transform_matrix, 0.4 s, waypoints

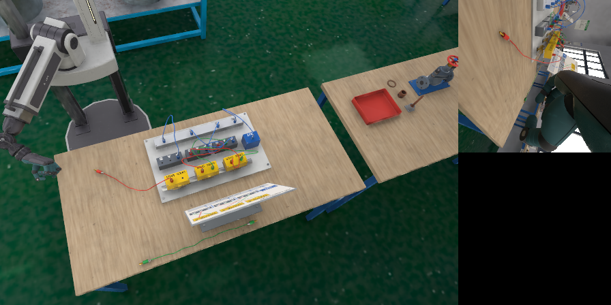R 607 -197 960, 82 -7 -56, 8 100 -1, 10, tips 18 27 104, 18 67 105, 6 36 87, -9 32 78, -18 32 70. Base. Camera 1285 266 2276, -37 23 -90, 36 93 9
matrix: -0.561 0.080 0.824 0.607 0.039 0.997 -0.070 -0.197 -0.827 -0.007 -0.562 0.960; gripper: 0.010; thumb: 0.018 0.027 0.104; index: 0.018 0.067 0.105; middle: 0.006 0.036 0.087; ring: -0.009 0.032 0.078; little: -0.018 0.032 0.070
base: 0.000 0.000 0.000

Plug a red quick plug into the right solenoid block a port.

matrix: -0.817 -0.232 0.528 0.602 -0.191 0.973 0.131 -0.114 -0.544 0.006 -0.839 0.918; index: 0.018 0.068 0.105; ring: -0.009 0.031 0.077; little: -0.018 0.032 0.071
